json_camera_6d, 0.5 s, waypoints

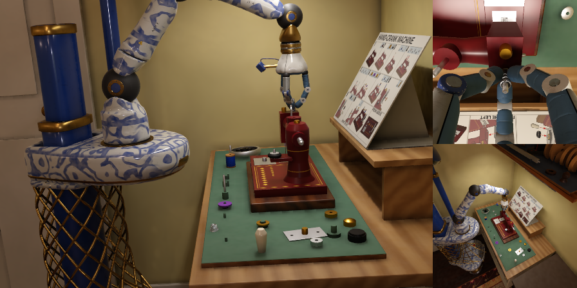R 228 -120 1532, 8 97 24, 52 -24 82, 7, tips 0 -11 146, 10 6 147, -11 6 147. Base. Camera 482, -7 -97 -23
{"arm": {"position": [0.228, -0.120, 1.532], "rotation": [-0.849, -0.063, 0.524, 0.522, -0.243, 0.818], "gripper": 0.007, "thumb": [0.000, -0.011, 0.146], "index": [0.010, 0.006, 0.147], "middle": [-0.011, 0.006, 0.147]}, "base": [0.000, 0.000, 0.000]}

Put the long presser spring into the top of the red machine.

{"arm": {"position": [0.227, -0.120, 1.532], "rotation": [-0.850, -0.063, 0.524, 0.522, -0.243, 0.818], "gripper": 0.016, "thumb": [0.000, -0.016, 0.146], "index": [0.014, 0.009, 0.146], "middle": [-0.015, 0.009, 0.146]}, "base": [0.000, 0.000, 0.000]}
